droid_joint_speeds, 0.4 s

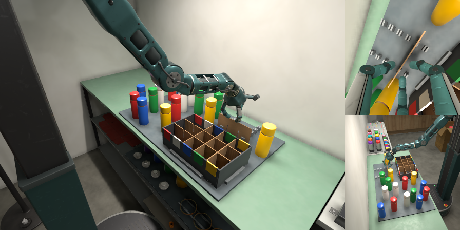R joints 10 30 52 18 -28 157, 654 -81 131, 26 0 -97, -97 0 -26, 38, tips 0 -28 153, 24 14 153, -24 14 152. Torso joints 814. Base. Camera -94 -522 632, 54 66 -52, 78 -63 0

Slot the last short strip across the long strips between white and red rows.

[-0.01, 0.14, -0.56, 0.36, 0.39, -0.39, 0.83, 0.000, 0.022, -0.002, -0.018, -0.012, -0.002, 0.015, -0.007, 0.000, 0.000, 0.000, 0.000, 0.000]
